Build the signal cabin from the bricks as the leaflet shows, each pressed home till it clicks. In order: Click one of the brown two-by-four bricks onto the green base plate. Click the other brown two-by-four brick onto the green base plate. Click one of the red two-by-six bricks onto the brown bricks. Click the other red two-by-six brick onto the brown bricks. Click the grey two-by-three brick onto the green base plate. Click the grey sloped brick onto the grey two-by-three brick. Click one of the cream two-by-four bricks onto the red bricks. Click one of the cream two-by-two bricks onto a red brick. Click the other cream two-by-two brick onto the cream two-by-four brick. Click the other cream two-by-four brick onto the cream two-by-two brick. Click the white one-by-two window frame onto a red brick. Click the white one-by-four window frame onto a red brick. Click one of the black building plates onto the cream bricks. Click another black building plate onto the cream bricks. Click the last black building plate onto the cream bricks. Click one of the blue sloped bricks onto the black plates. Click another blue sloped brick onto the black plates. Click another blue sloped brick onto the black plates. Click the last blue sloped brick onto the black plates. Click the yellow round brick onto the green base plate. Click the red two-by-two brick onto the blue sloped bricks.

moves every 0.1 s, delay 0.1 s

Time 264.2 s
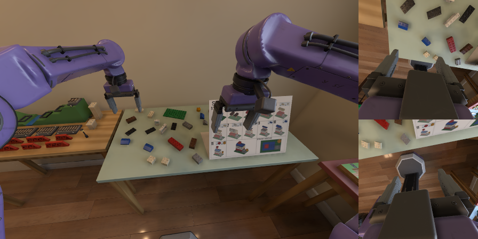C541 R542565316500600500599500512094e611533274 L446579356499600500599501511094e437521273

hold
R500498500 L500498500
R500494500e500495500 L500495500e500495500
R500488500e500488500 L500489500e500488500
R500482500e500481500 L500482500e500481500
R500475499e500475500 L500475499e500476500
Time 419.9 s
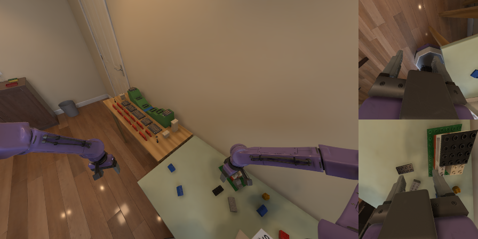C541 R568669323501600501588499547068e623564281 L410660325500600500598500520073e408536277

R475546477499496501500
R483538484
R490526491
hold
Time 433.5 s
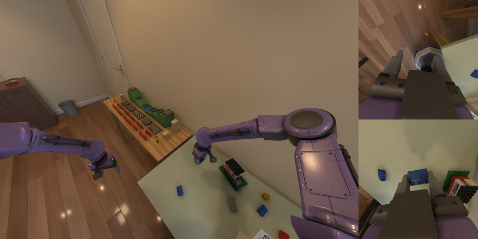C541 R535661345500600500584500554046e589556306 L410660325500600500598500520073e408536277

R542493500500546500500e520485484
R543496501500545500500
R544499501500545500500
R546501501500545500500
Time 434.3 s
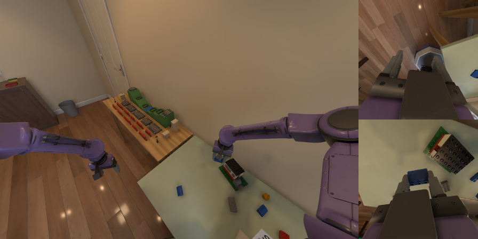C541 R562659346500600500591500459046e601548297 L410660325500600500598500520073e408536277

R552511503500545500500e514502491
R551512503500542500500
R545511503500535500500
R536509502500526500500
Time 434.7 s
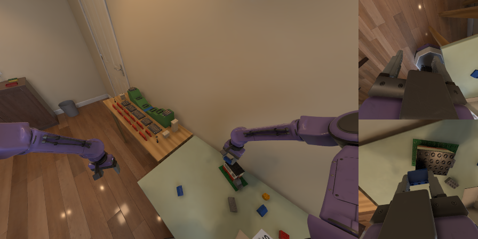C541 R578663347500600500561500421046e605548294 L410660325500600500598500520073e408536277

R522506502500516500500
R511503501
R504501500500503499500
hold
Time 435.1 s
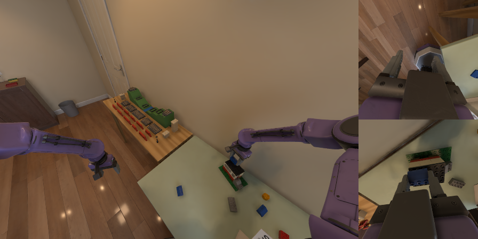C541 R586665347499600500542500409046e607550293 L410660325500600500598500520073e408536277

hold
hold
R499503500
R499505500
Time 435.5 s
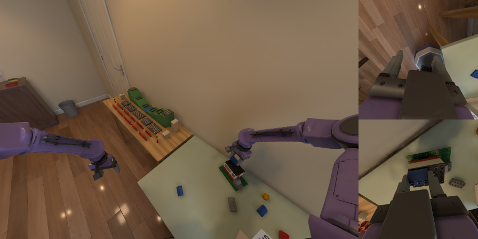C541 R587665347500600500541500409046e607549293 L410660325500600500598500520073e408536277

R499507500
R499507500
hold
R500503500
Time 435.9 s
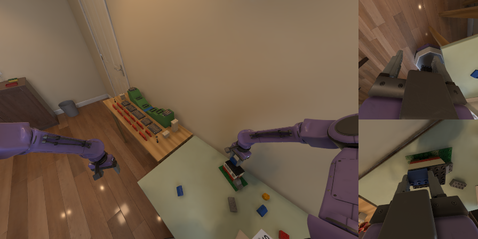C541 R587667347500600500541500409046e606550294 L410660325500600500598500520073e408536277

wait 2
R501501500
R501500500
R501501500
R501502500
hold
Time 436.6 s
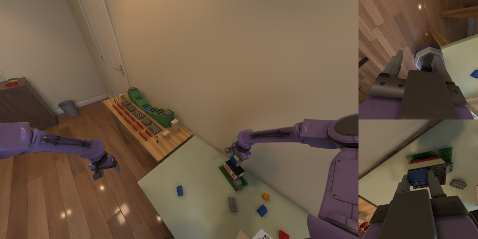C541 R587667347500600500541500409046e606551294 L410660325500600500598500520073e408536277

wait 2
R501501500
R502500500
R502501500
R501502500
hold
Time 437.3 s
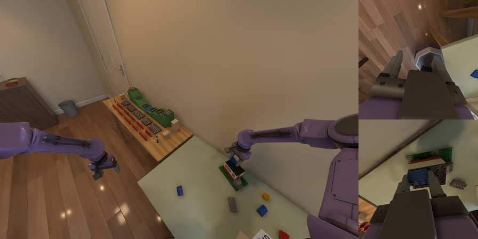C541 R587667347500600500541500409046e606551294 L410660325500600500598500520073e408536277

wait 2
R501501500
R501500501
R501501501
R501502500e503503499
hold
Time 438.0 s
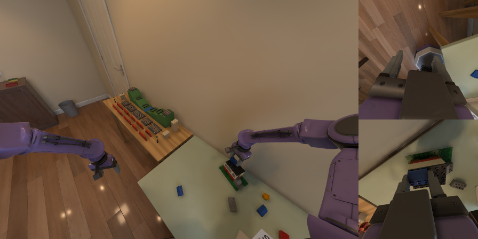C541 R587667348500600500541500409046e606551294 L410660325500600500598500520073e408536277

hold
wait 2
R501499500
R501496500
hold
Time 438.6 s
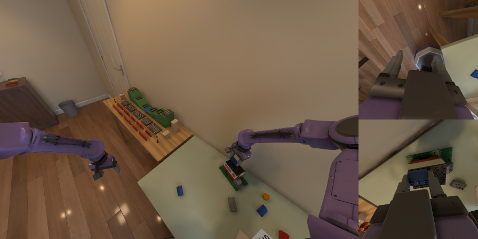C541 R587667348500600500541500409046e607551294 L410660325500600500598500520073e408536277

R500496500
hold
hold
hold
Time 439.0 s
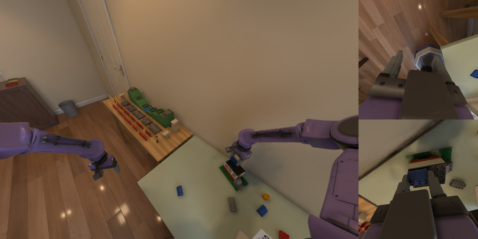C541 R587666348500600500541500409046e607550293 L410660325500600500598500520073e408536277

hold
R501501500
R501502500
R501503500
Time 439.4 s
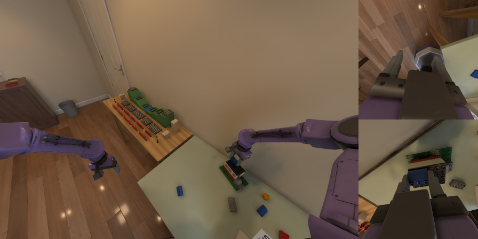C541 R587666348500600500541500409046e607550293 L410660325500600500598500520073e408536277

R500505500
hold
hold
hold
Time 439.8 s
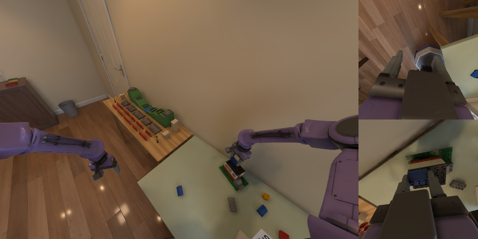C541 R587667348500600500541500409046e607551294 L410660325500600500598500520073e408536277

R501501500
R501500500
R501501500
R501502500
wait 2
R501505500
R501509500
R501513500
R501516500
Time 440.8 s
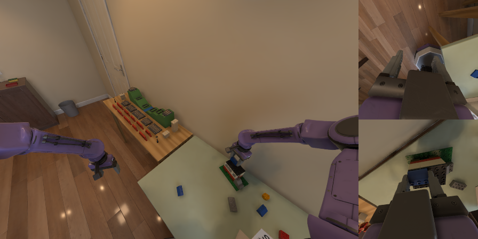C541 R588667348500600500541500409046e607551294 L410660325500600500598500520073e408536277

R501516500
R501514500
R501510500
R501506500
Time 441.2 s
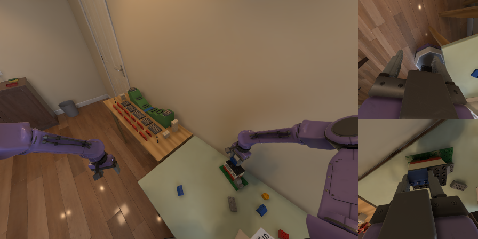C541 R588668349500600501541500409046e607552296 L411660326500600500598500520073e409536278

R501504500
R501503500
R501502500
hold
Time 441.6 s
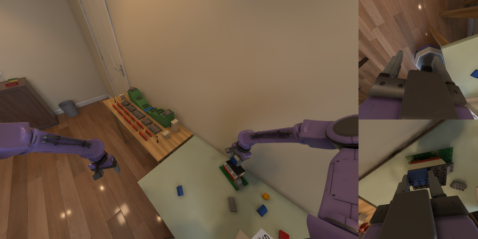C541 R588668348500600500541500409046e607551294 L411660325500600500598500520073e408536277

hold
hold
R500500500500500500500
hold
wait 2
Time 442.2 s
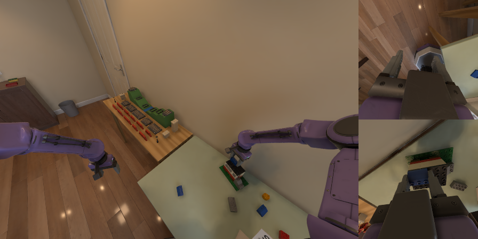C541 R588668348500600500541500409046e606551294 L410660325500600500598500520073e408536277

R500500500500500500510
R500500500500500500506
hold
hold
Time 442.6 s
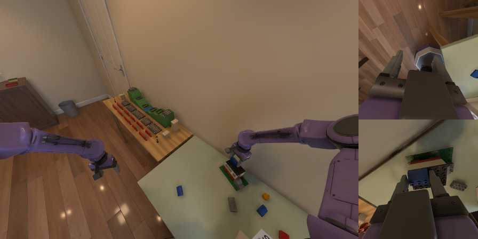C541 R588668348500600500541500409052e606551294 L410660325500600500598500520073e408536277

R500497500
R499488499500498500500
R494480497500492500500
R484476492500479500500
R474477487500467500500e505489489
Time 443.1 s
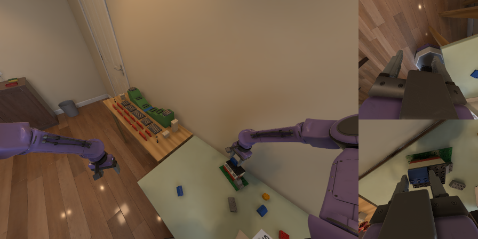C541 R587666347500600500543500410052e607549293 L410660325500600500598500520073e408536277

R468480484499459500500e506492490
R466483483499455500500e506495491
R467486484499454500500e505497494
R468488484500454500500e504499495
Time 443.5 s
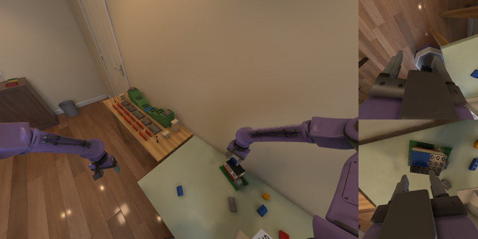C541 R579659343500600500574500432052e608546290 L410660325500600500598500520073e408536277

R469489485500454500500e503500497
R470490484500454500500e502501498
R470492485500453500500e500502501
R470494485500453500500e500503502
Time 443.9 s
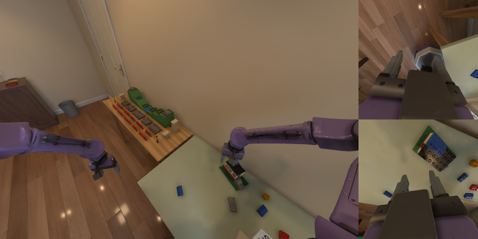C541 R569655338500600500597500476052e609546288 L410660325500600500598500520073e408536277

R470497485500453500500e498505505
R471499485499454500500e498506506
R471502486499454500500e496507508
R472504486500454500500e495507509
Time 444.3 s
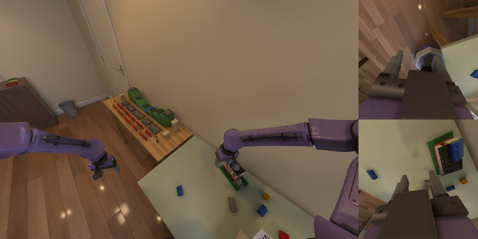C541 R560654334500600501596500527052e609547289 L410660325500600500598500520073e408536277

R472506486500453500500e493509511
R473508487500453500500e492510512
R473510487500454500500e491511513
R474511488500454500500e490512514
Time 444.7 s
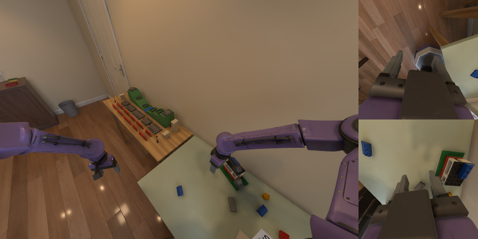C541 R551655329500600500571500570052e607549293 L410660325500600500598500520073e408536277

R474512488500454500500e488512515
R475514488500453500500e488513515
R475515488500453500500e486514515
R475516489500453500500e486515515
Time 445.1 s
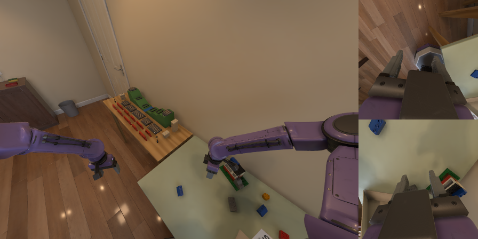C541 R543659326500600500529500596052e603553297 L410660325500600500598500520073e408536277

R475516490500454500500e484515515
R475516490500454500500e483515515
R475517490500454500500e482516515
R474517490500454500500e481517515
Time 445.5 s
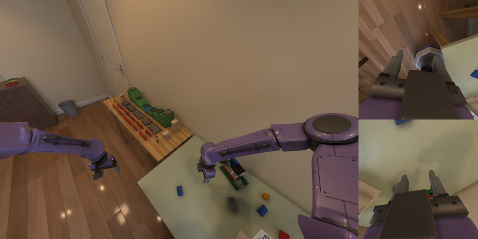C541 R535664322501600500479500598052e598557302 L410659325500600500598500520073e408536277

R473517490500453500500e481516514
R472517491500453500500e478518514
R472518491500453500500
R471518491500454500500
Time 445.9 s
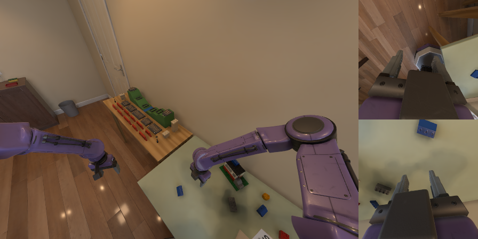C541 R528669320501600500439500579052e592563307 L410660325500600500598500520073e408536277

R470518490500454501500
R468519490500454501500e473521511
R467520490500453500500e473523510
R467520490500455500500e470523509
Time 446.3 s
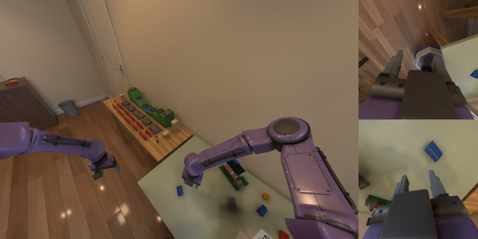C541 R518675316500600500406500535052e583568311 L410660325500600500598500520073e408536277

R468519491500459500500e472522507
R473515492500466500500
R482510494500478500500
hold
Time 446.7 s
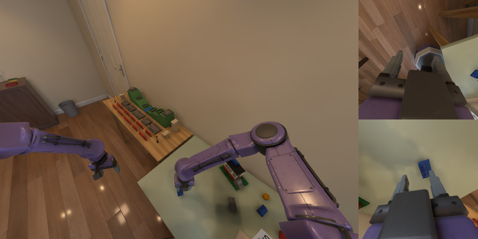C541 R508681313500600500401500489052e574575313 L410660325500600500598500520073e408536277

hold
hold
hold
R500506500500500500475
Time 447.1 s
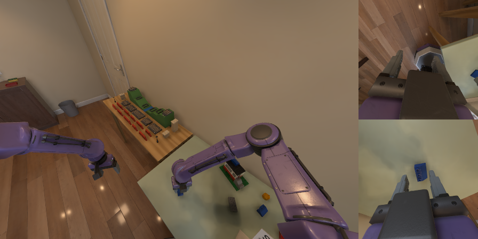C541 R506682313500600500402500480052e572576313 L410659325500600500598500520073e408536277

R500512500500499500500
R500515500
R500514500
R500509500
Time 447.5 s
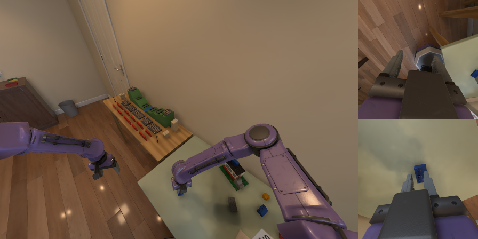C541 R506685313500600500402500479027e571577314 L410659325500600500598500520073e408536277

hold
R500502500
hold
hold
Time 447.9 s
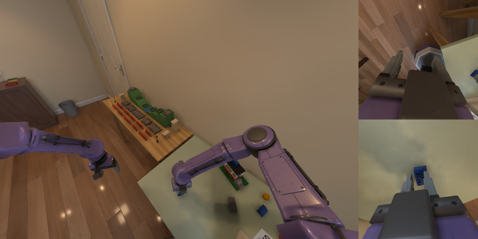C541 R505687313500600500402500479027e571579314 L410659325500600500598500520073e408536277

hold
R500500500500500500473
hold
hold
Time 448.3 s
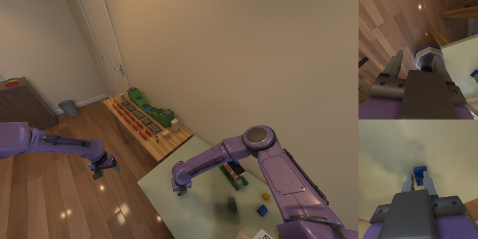C541 R505687313500600500402500479011e571579314 L410659325500600500598500520073e408536277

hold
R500499500500501500500
R500490500500503500500
R500479501500508500500e508489499
R500468503500519500500e508479499
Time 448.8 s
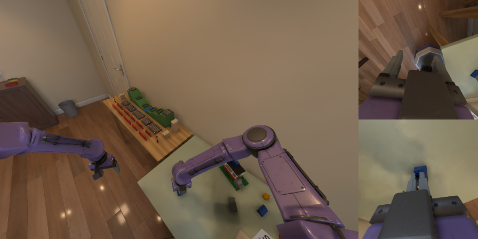C541 R505686313500600500402500480008e571578313 L410659325500600500598500520073e408536277

R500462506500530500500e509474498
R501464514500538500500e506473498
R503470521500542500500e507477497
R506479530500543500500
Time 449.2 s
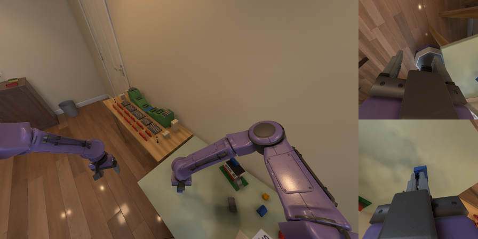C541 R505678314500600500400500500008e573572313 L410660325500600500598500520073e408536277

R508488535500543501500
R508496536500538501500
R507501532500531500500
R504502522500520500500
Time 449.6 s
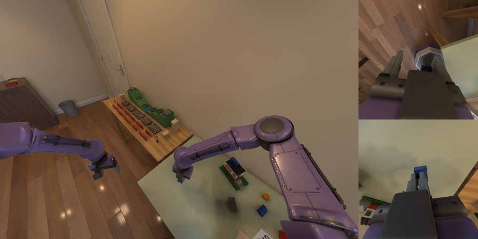C541 R507671324500600500413500549008e575567312 L410660325500600500598500520073e408536277

R502502512
hold
hold
hold
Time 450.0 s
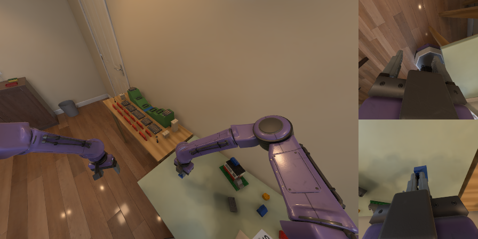C541 R508672330500600500423500563008e574567312 L410660325500600500598500520073e408536277

hold
B500500493
B500500480
B500500464
L502499501 B500500451
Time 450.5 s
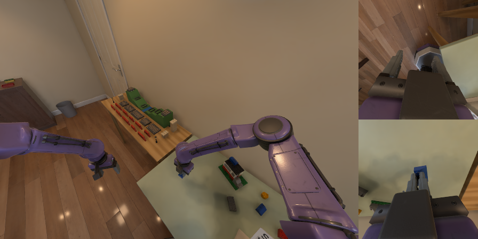C541 R509672330500600500423500563008e575568313 L411660325500600500598500520073e409536277

R503500501 L503499501 B500500441
R502500500500501500500 B500500432
B500500426
L501500500 B500500423
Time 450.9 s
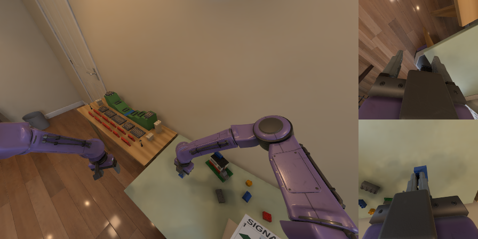C541 R509672330500600500423500564008e574567312 L411660325500600500598500520073e408536277

B500500424
R501499500 B500500428
B500500434
B500500442
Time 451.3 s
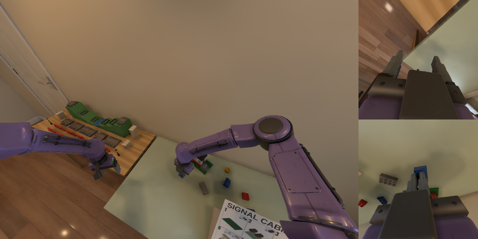C541 R509672330500600500423500564008e574567312 L411660325500600500598500520073e408536277

B500500453
R499500499 L499500499 B500500467
R498500500 L498500499 B500500482
Re502503500
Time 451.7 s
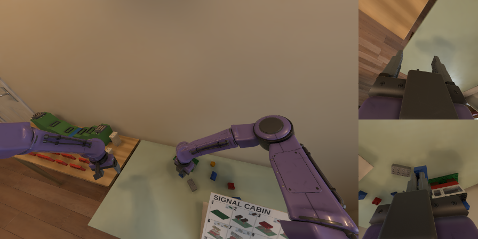C541 R509672330500600500423500564008e575567312 L411660326499600500598501520073e409536278

L497500499
hold
R499500500
hold
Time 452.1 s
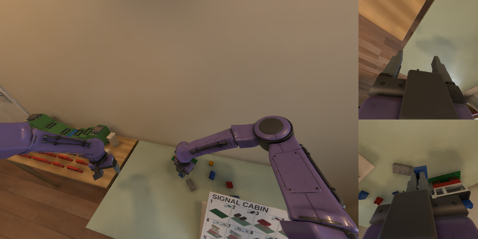C541 R509672330500600500423500564008e575568312 L411660325500600500598500520073e408536277

hold
R503492506500508500500
R505484512500517500500
R507475520500528500500
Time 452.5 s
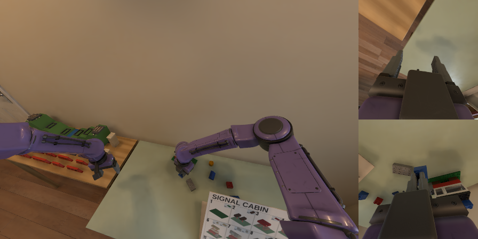C541 R508672330500600500424500565008e574568312 L410659325500600500598500520073e408536277

R508472524500536500500e504482496
R507472527500541500500
R506474529500543500500
R503476531500543500500
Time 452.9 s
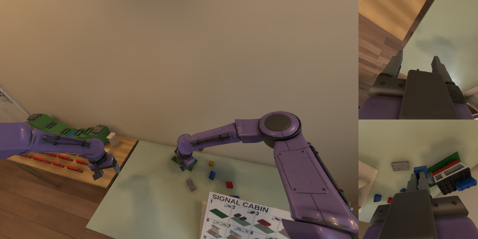C541 R510665336500600500445500584008e576562311 L410659325500600500598500520073e408536277

R501479532500543500500e491488498
R500483533500543500500e488493500
R501487535501544500500e487497501
R503493538501544500500
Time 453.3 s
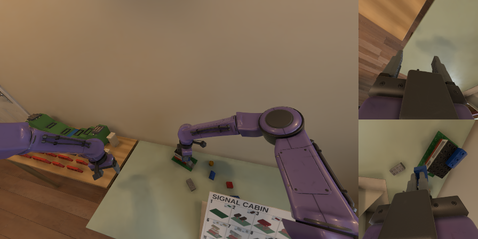C541 R511657345500600500489500599008e573558311 L410659325500600500598500520073e408536277

R505499540501542500500
R507504537501537500500
R507506532501531500500
R505505522501520500500
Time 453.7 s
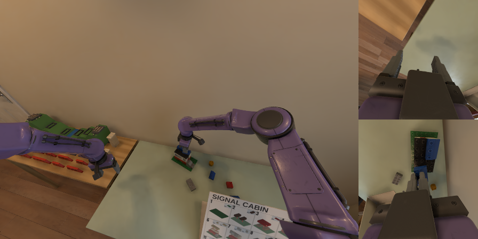C541 R513656359501600500539500592008e568559312 L410659325500600500598500520073e408536277

hold
hold
hold
R500500500500501501500
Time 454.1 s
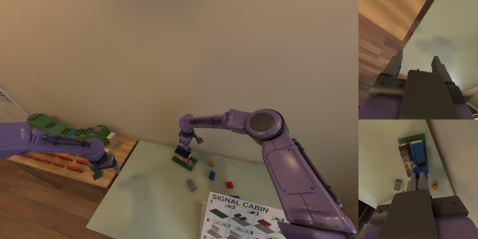C541 R514657364501600500555499584008e566561312 L410659325500600500598500520073e408536277

hold
hold
R500507499
R500514499
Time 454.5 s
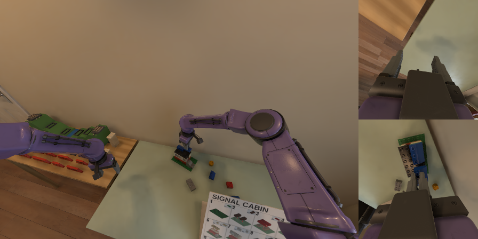C541 R514657364500600500556500583008e566561312 L410659325500600500598500520073e408536277

R500518500
R499518500
R499513501
R499508501
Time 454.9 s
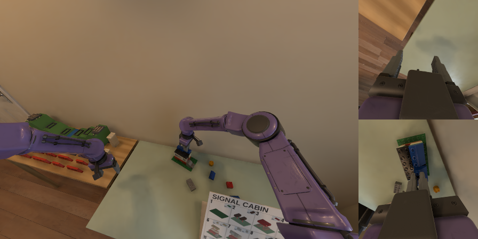C541 R514662364500600500556500583008e565564313 L410659325500600500598500520073e408536277

R499505500
R499504500
hold
hold
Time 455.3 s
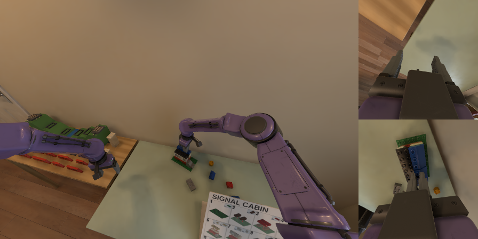C541 R513664364500600500555500583008e564565313 L410659325500600500598500520073e408536277

R500502500
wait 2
R500506500499500501508
R501509500498500501500
R501513501497500502500
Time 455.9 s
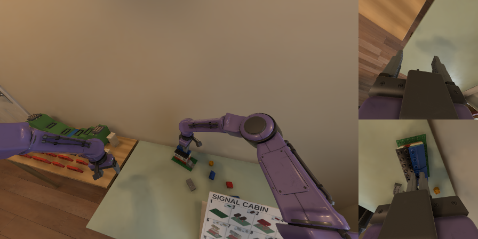C541 R513664365500600500555500583009e564566313 L410659325500600500598500520073e408536277

R501517501497500502500
hold
hold
R501510500499500499500
